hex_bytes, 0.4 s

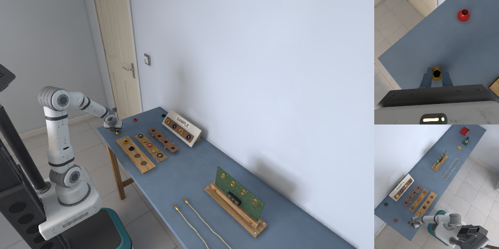R -476 864 1175, -1 88 48, 100 0 1, 22. Base. Camera 883, 1 56 83, 100 -2 0

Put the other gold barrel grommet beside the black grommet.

84B81B7047E67FD833FFF800800800
